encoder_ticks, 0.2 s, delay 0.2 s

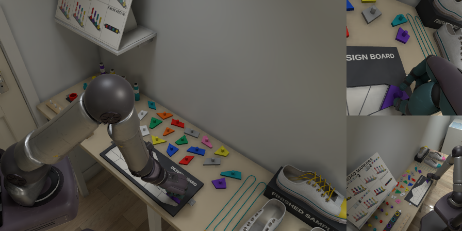R joints 30 47 20 127 25 -34 -27, 463 -81 36, 0 1 -100, 94 -35 0, 8, tips 15 29 124, 16 60 126, 7 45 65, -10 41 58, -22 41 52. Torso joints 726. Camera 208 -582 955, 31 65 -69, 90 -43 1
2387,2585,2274,3496,2336,1665,1744,8,15,29,124,16,60,126,7,45,65,-10,41,58,-22,41,52,726

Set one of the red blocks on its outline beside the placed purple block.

2227,2469,2218,3474,2663,1728,1654,10,15,29,124,15,65,126,7,44,72,-10,40,63,-22,40,57,727
